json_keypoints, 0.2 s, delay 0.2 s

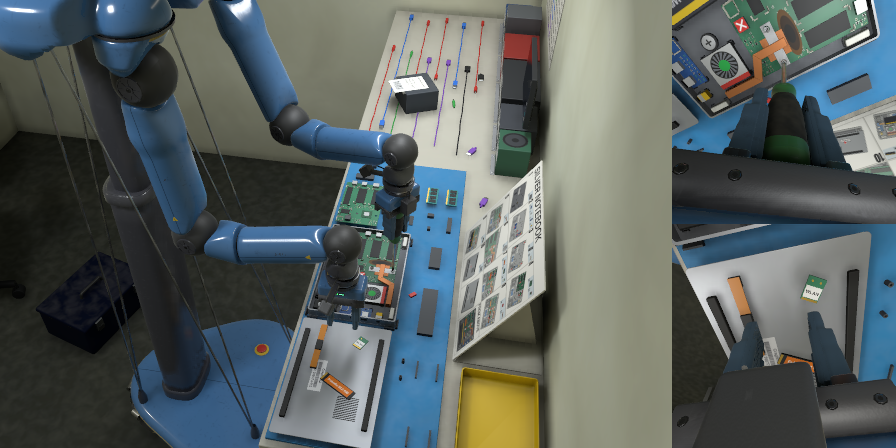R 434 -248 111, 0 0 -100, 100 -1 0, 44. L 511 -5 167, 0 1 -100, 62 79 1, 30. Base. Camera 618 -1194 1259, -15 73 -67, 98 19 -1
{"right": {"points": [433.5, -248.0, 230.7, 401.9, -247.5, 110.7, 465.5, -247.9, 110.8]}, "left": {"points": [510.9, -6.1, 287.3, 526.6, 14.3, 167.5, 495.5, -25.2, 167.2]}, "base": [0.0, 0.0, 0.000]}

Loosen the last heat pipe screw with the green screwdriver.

{"right": {"points": [434.0, -248.1, 230.5, 402.4, -247.6, 110.5, 466.0, -248.0, 110.6]}, "left": {"points": [513.5, -3.9, 286.0, 507.1, 15.2, 166.1, 518.8, -23.1, 166.0]}, "base": [0.0, -0.1, 0.000]}
